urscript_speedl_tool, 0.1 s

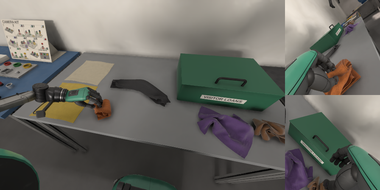R 439 195 200, 0 100 0, -2 0 100, 47, tips 15 16 124, 21 78 125, 4 78 125, -13 78 122, -27 80 109. L -237 432 320, 48 87 8, -86 49 -14, 8, tips 16 -38 123, 21 -60 126, 4 -60 125, -13 -58 121, -27 -59 109. Base. Head 12 40. Camera 478, -2 74 67, 100 3 0

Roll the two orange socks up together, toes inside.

speedl(in_tool([0.000, 0.000, 0.000, 0.00, 0.00, 0.00]), a=5) # right
rq_move(131) # right
set_thumb([0.000, 0.000, 0.000]) # right
set_index([0.000, 0.000, 0.000]) # right
set_middle([0.000, 0.000, 0.000]) # right
set_ring([0.000, 0.000, 0.000]) # right
set_little([0.000, 0.000, 0.000]) # right
speedl(in_tool([-0.006, 0.019, 0.002, -0.65, 0.03, -0.03]), a=5) # left
rq_move(197) # left
set_thumb([-0.004, 0.081, 0.004]) # left
set_index([0.002, -0.059, 0.006]) # left
set_middle([0.000, -0.065, 0.000]) # left
set_ring([0.002, -0.048, -0.003]) # left
set_little([0.003, -0.030, -0.002]) # left
set_base([0.000, 0.000, 0.00])
set_head([0.00, 0.00])
